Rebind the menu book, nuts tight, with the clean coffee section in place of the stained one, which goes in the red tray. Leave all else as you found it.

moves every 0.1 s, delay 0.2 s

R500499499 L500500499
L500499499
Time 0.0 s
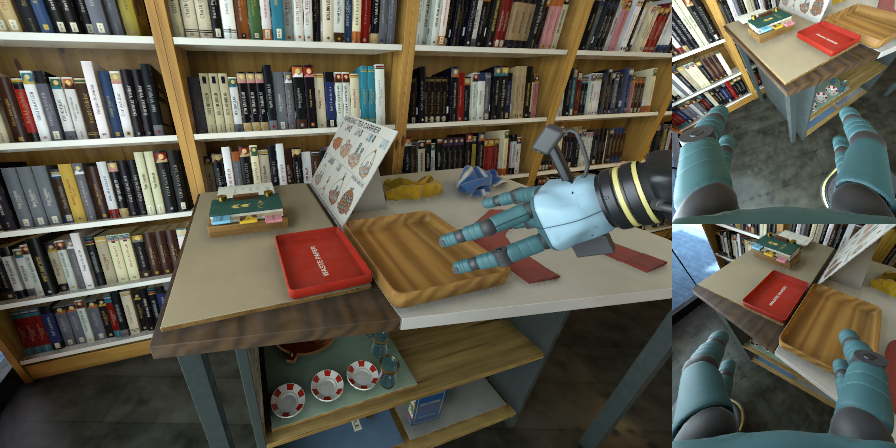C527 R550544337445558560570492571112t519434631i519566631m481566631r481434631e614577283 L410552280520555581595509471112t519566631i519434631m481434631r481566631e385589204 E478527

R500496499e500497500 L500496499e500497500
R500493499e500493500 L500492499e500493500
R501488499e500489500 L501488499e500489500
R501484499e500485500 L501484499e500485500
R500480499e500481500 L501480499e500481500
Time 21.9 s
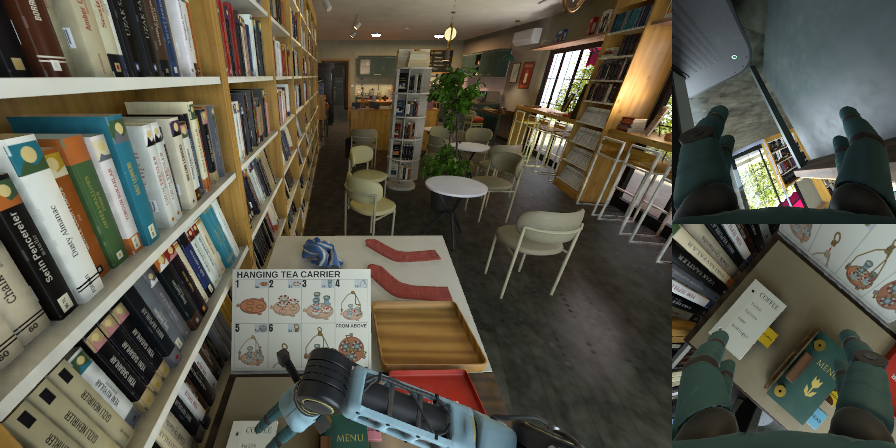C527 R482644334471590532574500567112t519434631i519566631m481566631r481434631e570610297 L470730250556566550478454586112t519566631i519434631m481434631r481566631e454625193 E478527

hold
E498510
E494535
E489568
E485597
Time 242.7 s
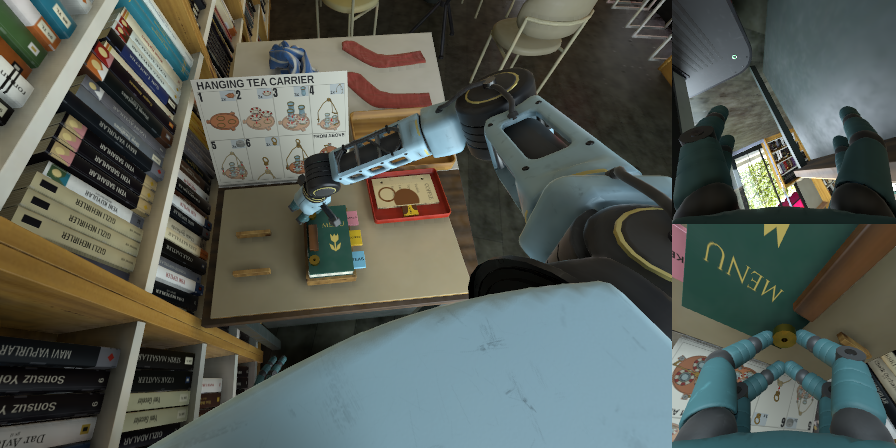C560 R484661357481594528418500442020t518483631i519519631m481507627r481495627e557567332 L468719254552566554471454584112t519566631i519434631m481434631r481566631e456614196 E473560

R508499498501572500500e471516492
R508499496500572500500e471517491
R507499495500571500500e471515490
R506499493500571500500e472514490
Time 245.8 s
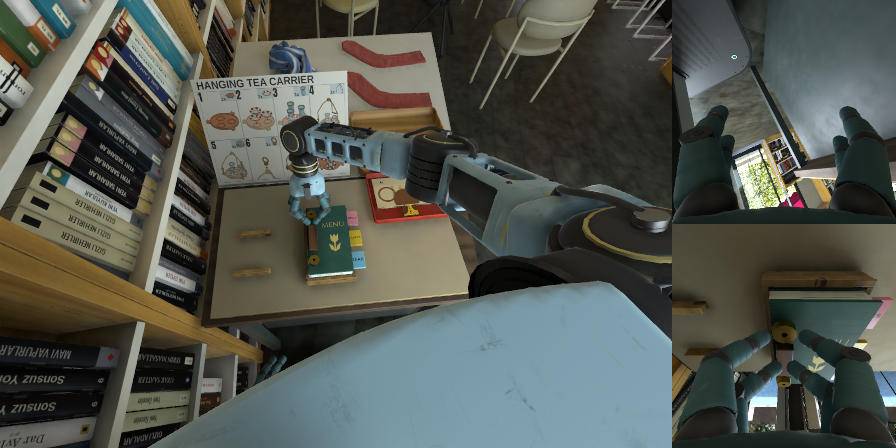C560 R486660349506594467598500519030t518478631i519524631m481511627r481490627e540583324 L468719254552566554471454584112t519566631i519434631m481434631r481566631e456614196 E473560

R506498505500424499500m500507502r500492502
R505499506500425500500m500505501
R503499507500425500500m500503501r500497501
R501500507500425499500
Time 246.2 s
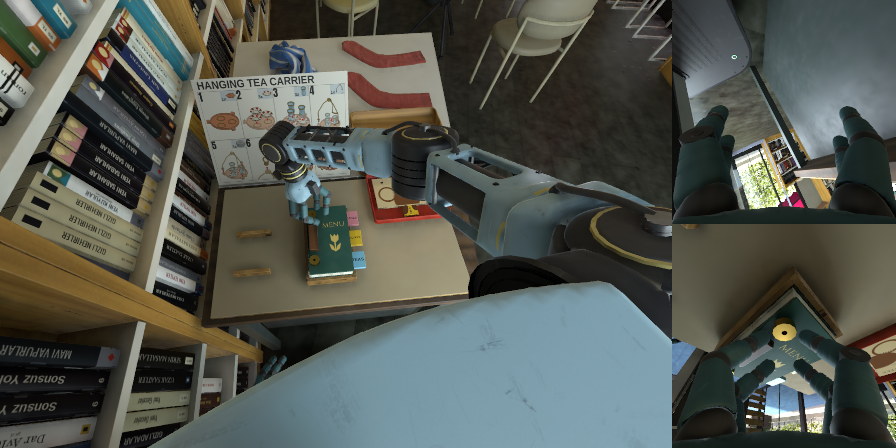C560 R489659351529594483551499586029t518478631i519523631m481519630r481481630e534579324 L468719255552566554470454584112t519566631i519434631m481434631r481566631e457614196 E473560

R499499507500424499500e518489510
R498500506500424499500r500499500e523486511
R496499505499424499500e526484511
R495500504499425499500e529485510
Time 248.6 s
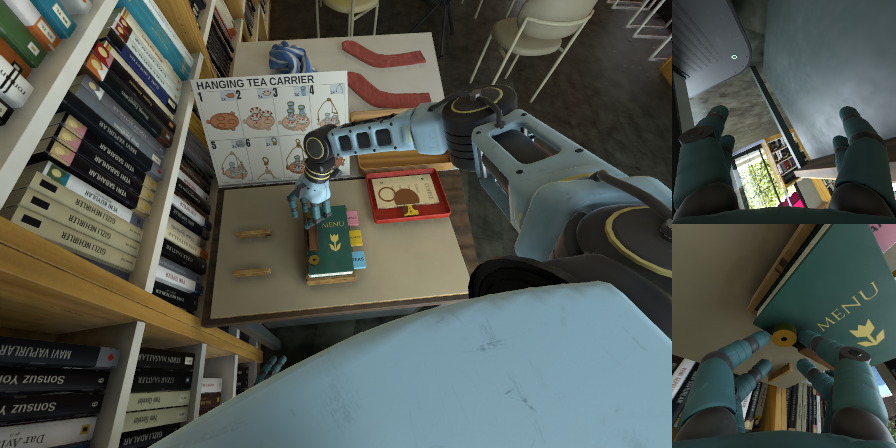C560 R483661350476594476572500430029t518478631i519523631m481522631r481477631e553571331 L468719254552566554470454584112t519566631i519434631m481434631r481566631e457614196 E473560

R500499499500501500500r500510500
Rt500505500i500495500m500495500r500504500
R500499499500503500500t501500500i500499500m500495500r500505500
R499499500500509500500m500495500r500503500
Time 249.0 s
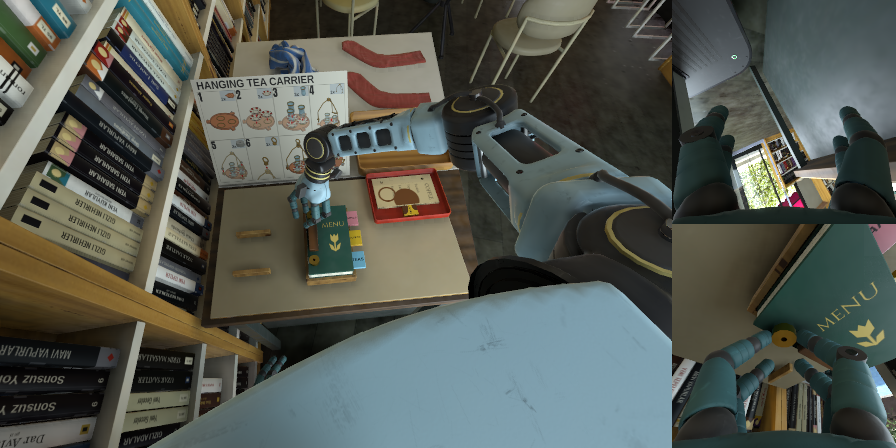C560 R483661351476594476571500430023t518481631i519520631m481519631r481483631e553570331 L468719254552566554470454584112t519566631i519434631m481434631r481566631e457614196 E473560

R499500501500519500500t500507498i500490497m500492497r500509497e506495501
R498500503501536500500t500518493i500474489m500478489r500523489
R498500505501552500500t500527486i500462477m500467478r500533478
R499499506501564500500t500527486i500459474m500470479r500530479e515484504
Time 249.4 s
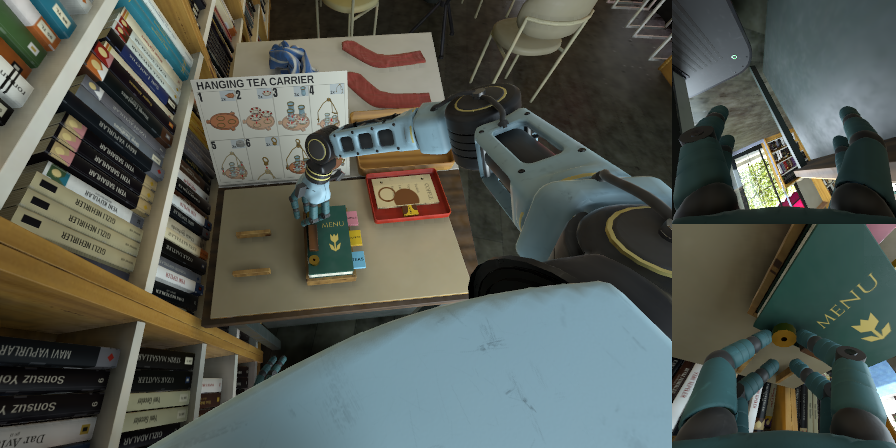C560 R482662351473594479561500421021t519482631i519519631m481512630r481488630e554570331 L468719254552566554471454584112t519566631i519434631m481434631r481566631e456614196 E473560

R500499506500569501500t500527486e508482505
R502499505500570501500i500459473
R503499505500570501500
R504499505500571501500
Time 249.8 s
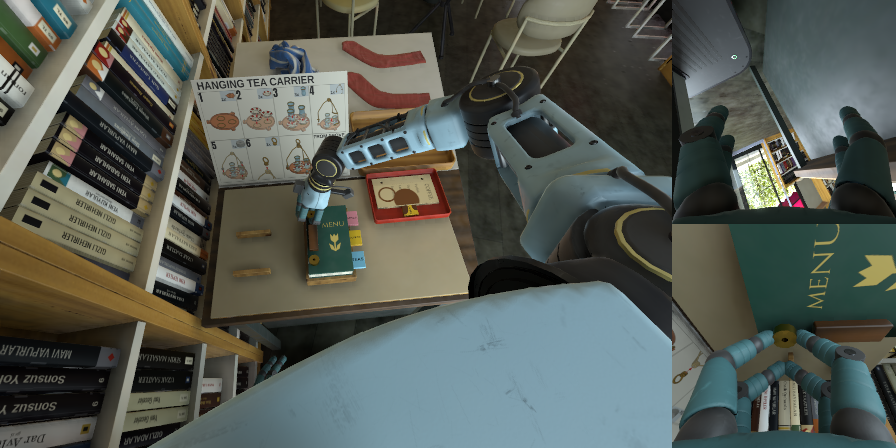C560 R482662354467594502496501400018t518484630i519518631m481505627r481496626e558565332 L468719255552566554470454584112t519566631i519434631m481434631r481566631e456614196 E473560

R505499505500571501500
R506499504501572501500
R507499502501571501500e481516496
R507499501501571500500
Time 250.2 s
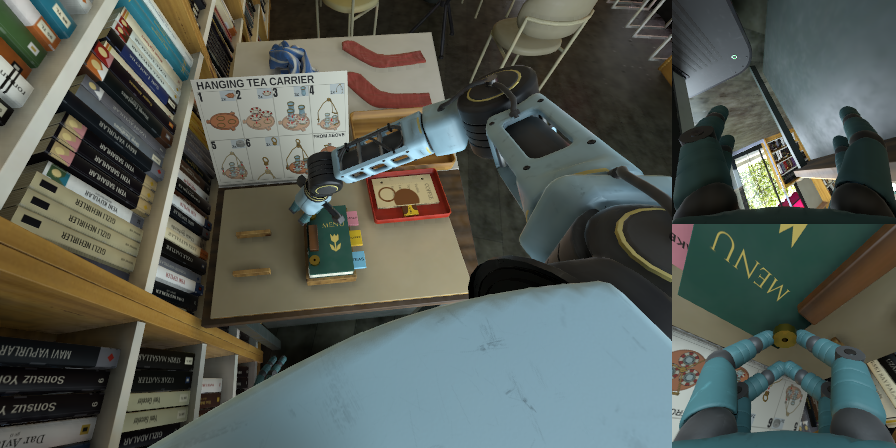C560 R483662356478594525426500433018t518484630i519518631m481505627r481496626e558565332 L468719254552566554470454584112t519566631i519434631m481434631r481566631e457614196 E473560

R507499500501571500500
R507499498500568500500
R507499496500565500500e473513493
R506499495500559500500
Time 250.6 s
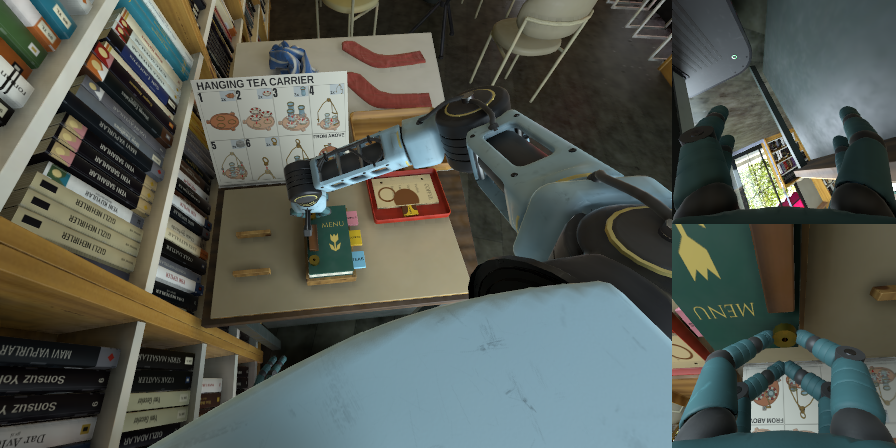C560 R486662357503594534400500507018t518484630i519518631m481505627r481496626e551571331 L468719255552566554470454584112t519566631i519434631m481434631r481566631e456614196 E473560

R505498495501553500500
R503498495501543500500
R502499496500532500500
R502499497500519500500
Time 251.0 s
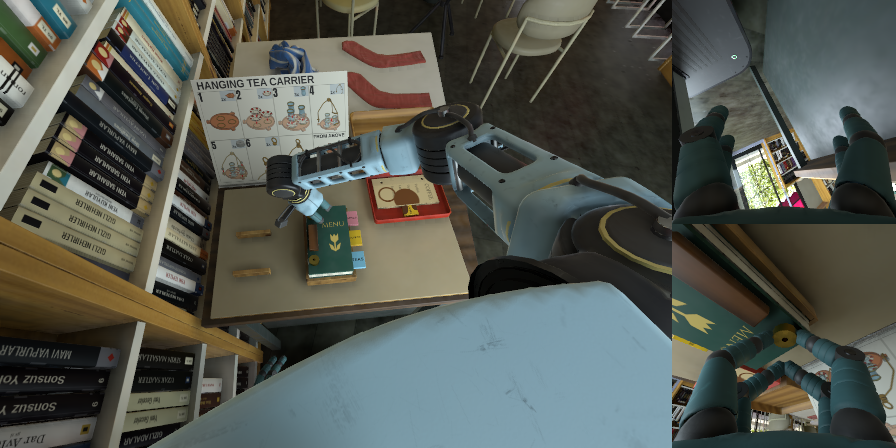C560 R489662356523594525426500568018t518484630i519518631m481505627r481496626e543575328 L468719254552566554470454584112t519566631i519434631m481434631r481566631e457614196 E473560

hold
hold
R500499499500501500500
hold
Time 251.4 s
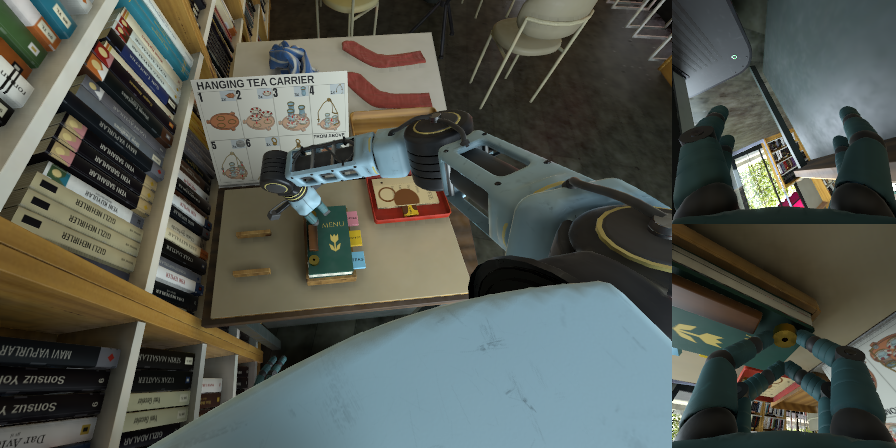C560 R489662355528594520444500583018t518484630i519518631m481505627r481496626e540577327 L468719254552566554470454584112t519566631i519434631m481434631r481566631e457614196 E473560

hold
hold
R501499498500511500500
R501498496500523500500
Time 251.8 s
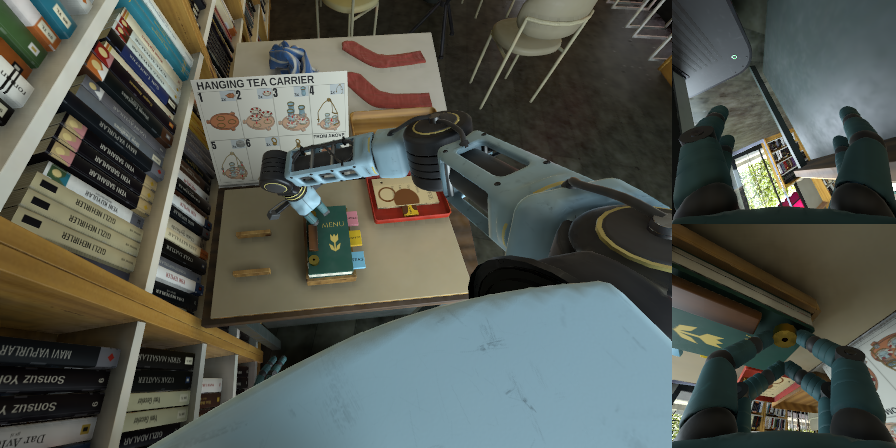C560 R489662355529594519444500583018t518484630i519518631m481505627r481496626e540577327 L468719254552566554470454584112t519566631i519434631m481434631r481566631e457614196 E473560

R502498495500538500500
R502499494500547500500
R501499494500548500500e484503494
R501499494500541500500
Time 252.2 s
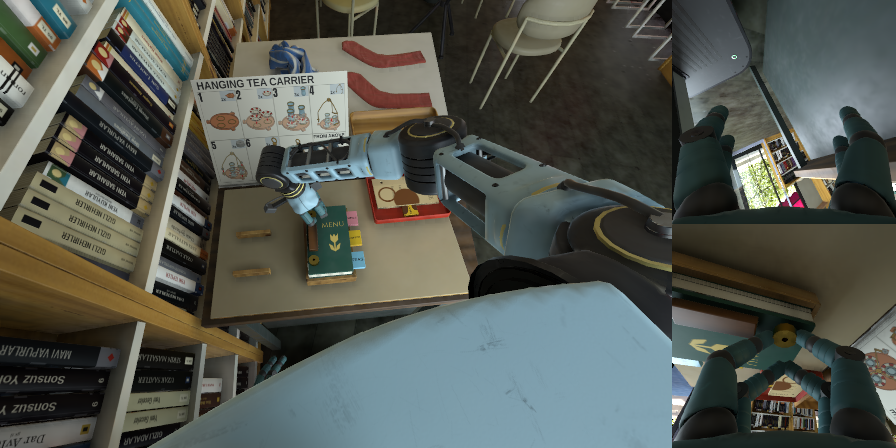C560 R489662354533594511469500595018t518484630i519518631m481505627r481496626e538578326 L468719254552566554470454584112t519566631i519434631m481434631r481566631e456614196 E473560

R500498496501527500500
hold
hold
hold
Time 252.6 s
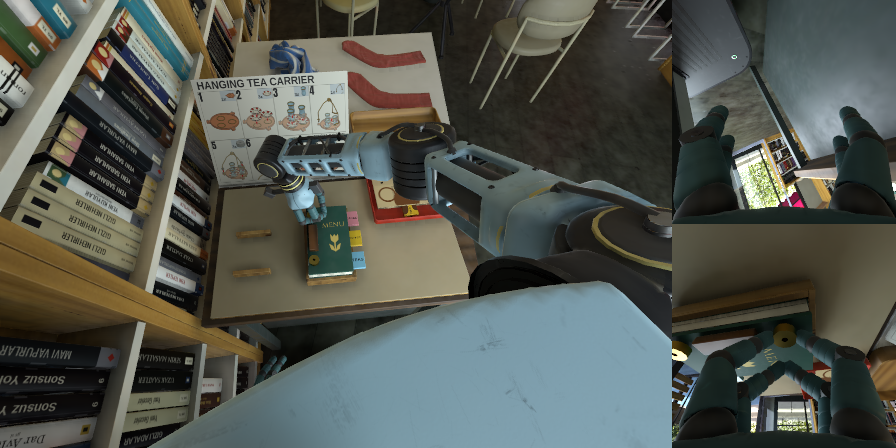C560 R490662353534594496512500599018t518484630i519518631m481505627r481496626e534579324 L468719254552566554470454584112t519566631i519434631m481434631r481566631e457614196 E473560

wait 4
R501498499
hold
hold
hold
R500498498500507500500
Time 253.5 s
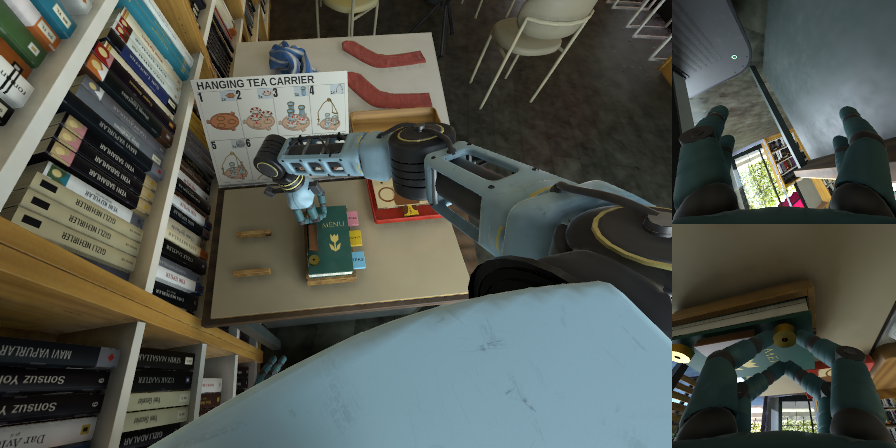C560 R490662353534594496513499599018t518484630i519518631m481505627r481496626e534579324 L468719254552566554470454584112t519566631i519434631m481434631r481566631e457614196 E473560

R500498497500514501500
R499499497500523501500
R499499496500528501500
R499499496500528500500
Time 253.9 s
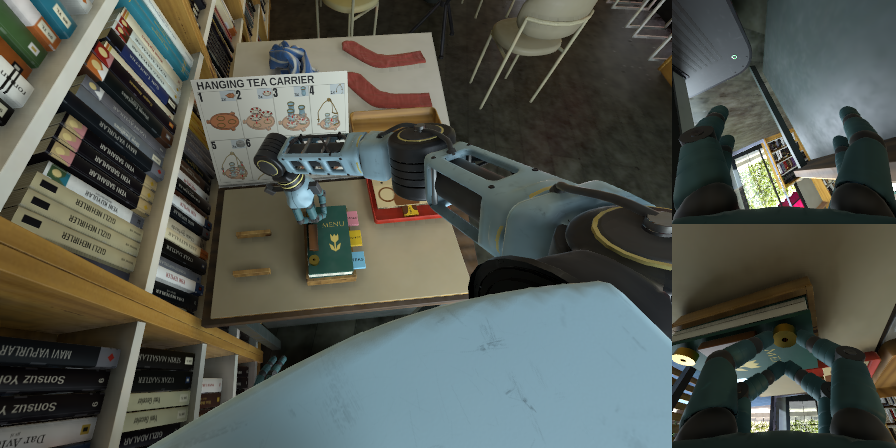C560 R490661352534594493521499598018t518484630i519518631m481505627r481496626e534580324 L468719254552566554470454584112t519566631i519434631m481434631r481566631e457614196 E473560

R499499497500524500500
R500499498500516500500
hold
hold
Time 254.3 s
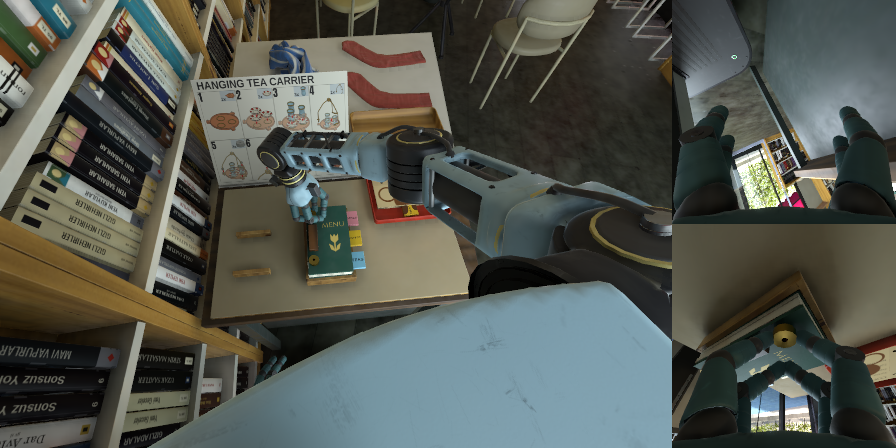C560 R489662351530594484549499587018t518484630i519518631m481505627r481496626e533580323 L468719254552566554470454584112t519566631i519434631m481434631r481566631e457614196 E473560

hold
Rt501520491i501467482m500479487r500521487
Rt500507498i500488496m500492497r500507497
Rt500499500i500501500m500501500r500499500
Rt500497500i500503500m500503500r500497500
Rt500496500i500505500m500505500r500495500
Rt501492500i500507500m500512502r500487502
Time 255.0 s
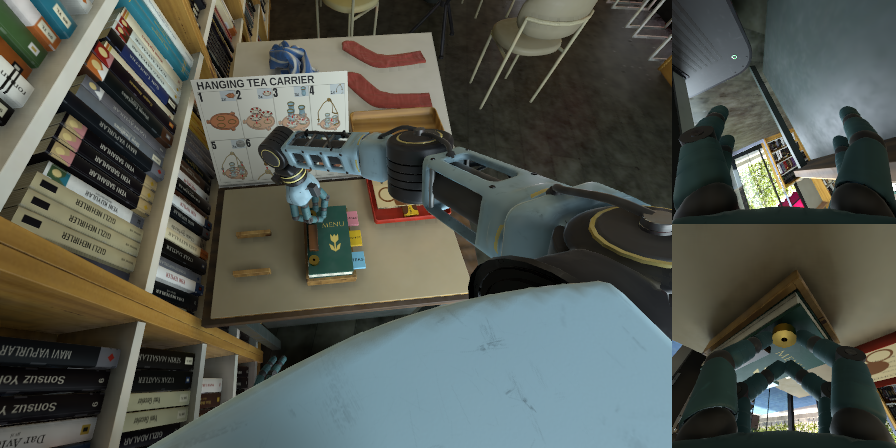C560 R489662351529594483553499585022t517481631i519520631m481507628r481494627e533581323 L468719254552566554470454584112t519566631i519434631m481434631r481566631e457614196 E473560

Rt501494500m500514503r500485503
R500499499t501497500i500502500m500512503r500487503
Rm500508502r500491502
Rm500505501
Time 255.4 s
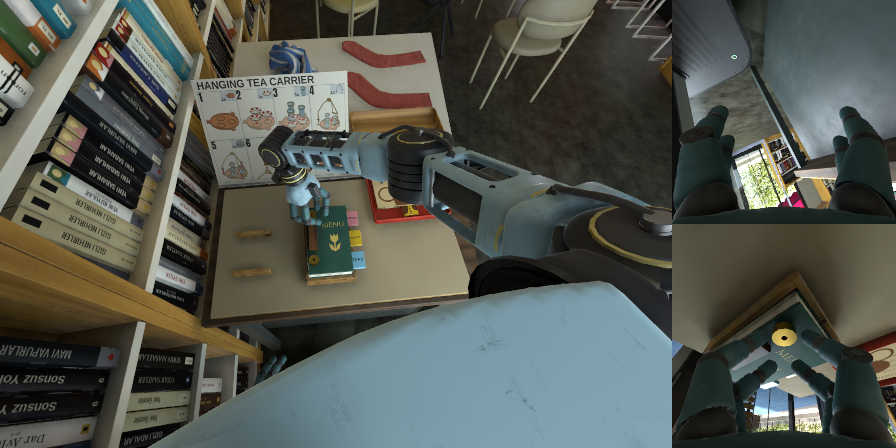C560 R489661351529594482553499585035t518474631i519526631m481518629r481482629e533581323 L468719255552566554470454584112t519566631i519434631m481434631r481566631e456614196 E473560

hold
hold
hold
R501499499
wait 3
R501492499t500488500i500512499m500513500r500487500
R501483499500499501500t500487500i500512499m500514500r500486500
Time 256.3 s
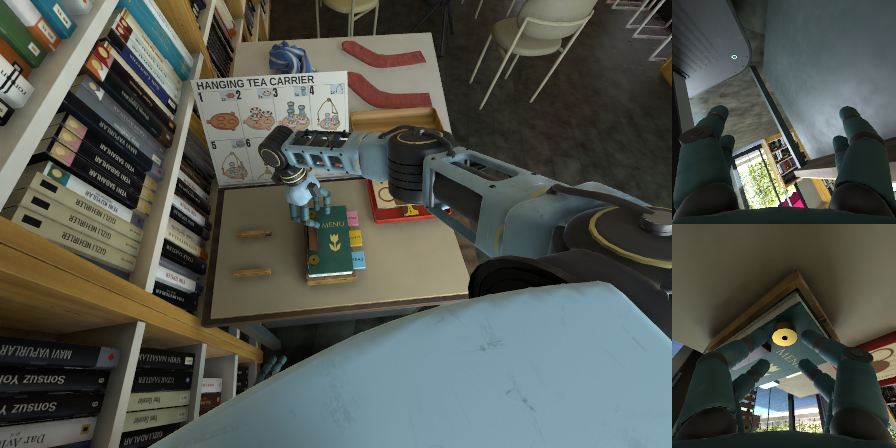C560 R489661351529594482553499585035t519475631i519526631m481524631r481476631e533581323 L468719254552566554470454584112t519566631i519434631m481434631r481566631e457614196 E473560

R504472498503497503500i500511500
R507465496507495506500m500506500r500494500
R515466493513491512500e562485516
R521470490518487517500
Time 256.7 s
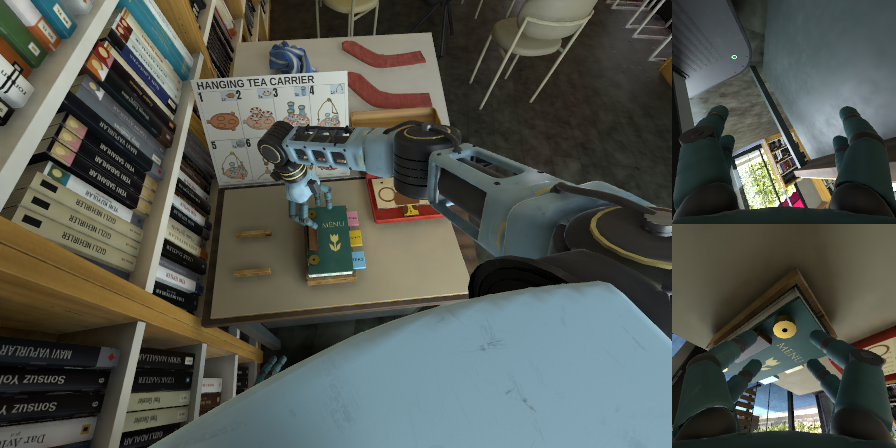C560 R489657351528594483552499585056t519463631i519536631m481536631r481464631e537579325 L468719254552566554470454584112t519566631i519434631m481434631r481566631e457614196 E473560

R527474488522483522500
R530475486525481525500
R529476485525481525500
R526479486523482522500
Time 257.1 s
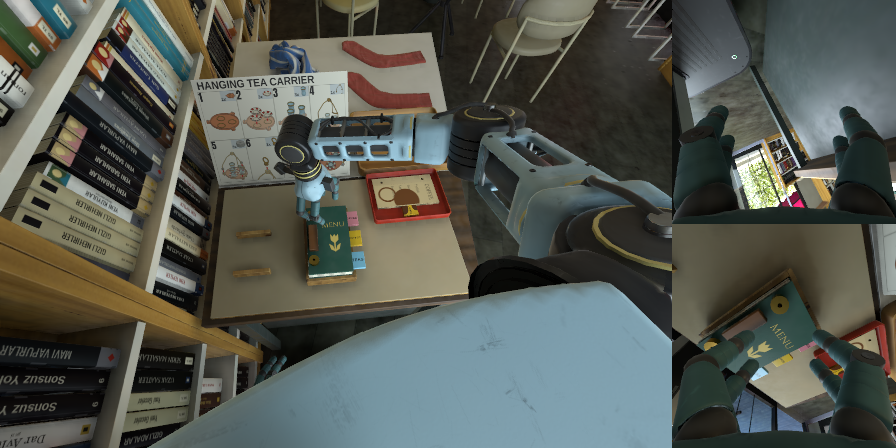C560 R494647350513599505541490591059t519462631i519538631m481538631r481462631e559575329 L468719254552566554470454584112t519566631i519434631m481434631r481566631e456614196 E473560

R519483488517486517500
R512489492512490512500
R506494495
R502497498503497503500
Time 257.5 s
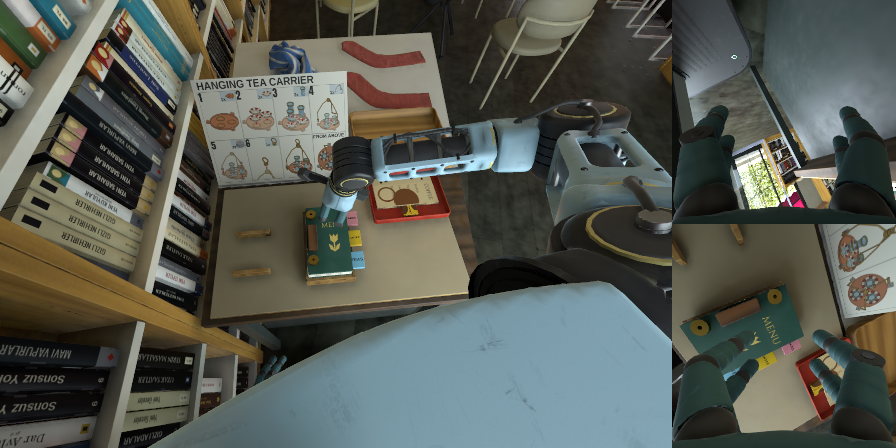C560 R502640346484594531527474593060t519462631i519538631m481538631r481462631e584569323 L467719255552566554470454584112t519566631i519434631m481434631r481566631e456614197 E473560

R501499499501499501500
hold
hold
hold
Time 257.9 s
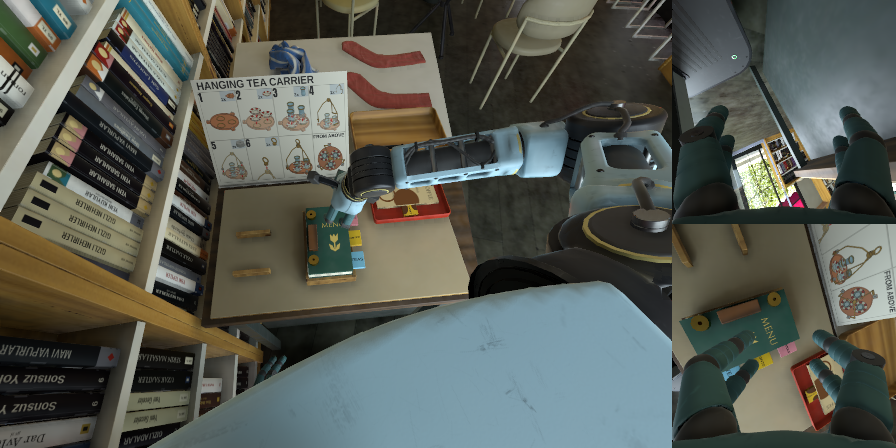C560 R504638346477591535524470592060t519462631i519538631m481538631r481462631e590568320 L468719255552566554470454584112t519566631i519434631m481434631r481566631e456614197 E473560

hold
hold
R499500499
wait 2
R500500498
hold
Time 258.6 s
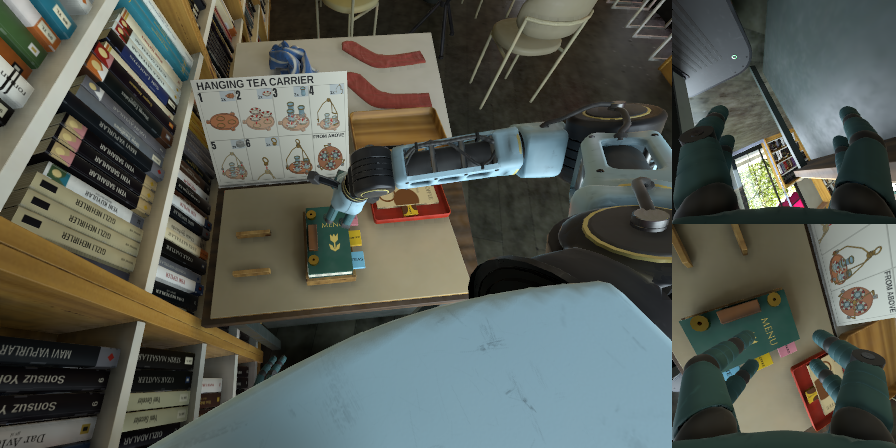C560 R504638346477591535524470592060t519462631i519538631m481538631r481462631e590568320 L468719255552566554470454584112t519566631i519434631m481434631r481566631e456614197 E473560

hold
hold
hold
hold
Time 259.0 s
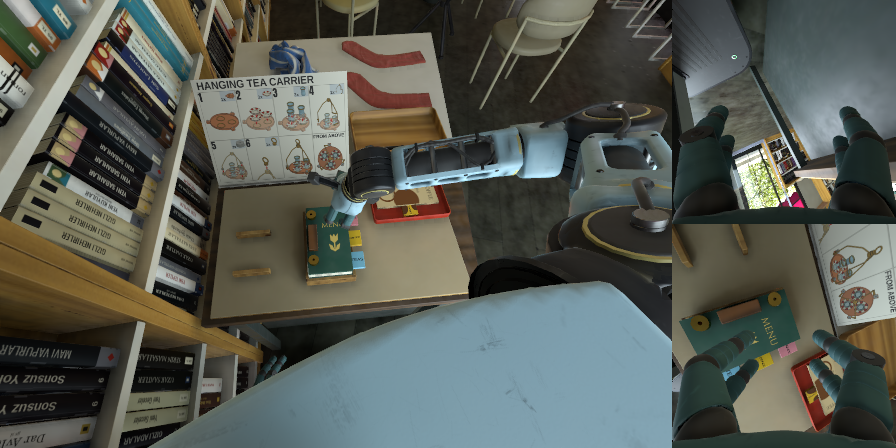C560 R504638345477591535524470592060t519462631i519538631m481538631r481462631e590568320 L468719255552566554470454584112t519566631i519434631m481434631r481566631e456614197 E473560

hold
hold
